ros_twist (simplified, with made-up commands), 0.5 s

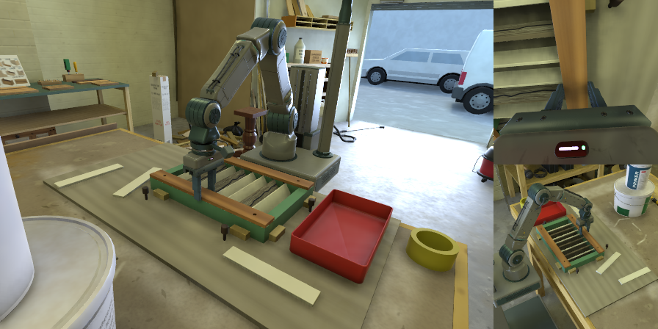R 583 56 69, 0 0 -100, 100 0 0, 44. Base. Camera 1097 546 463, -76 -52 -40, -58 81 4

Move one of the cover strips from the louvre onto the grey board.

twist: {linear: {x: 0.024, y: 0.003, z: 0.054}, angular: {x: 0.00, y: 0.00, z: -0.03}}
gripper: {position: 0.030}
cmd_vel: {linear: {x: 0.000, y: 0.000}, angular: {z: 0.000}}
